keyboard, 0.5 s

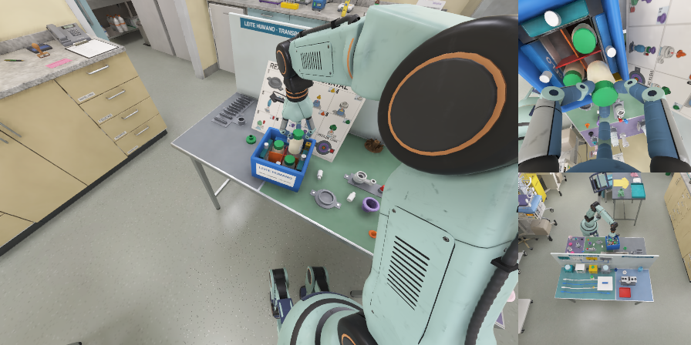R 136 416 461, 21 98 6, 92 -22 31, 33, tips 0 -25 146, 21 12 146, -22 13 146. Base. Head -3 55. Camera 593, 0 82 58, 100 0 0

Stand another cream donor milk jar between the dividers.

> a3 f29 s3 x15 index 0 1 0 middle 0 -1 -1
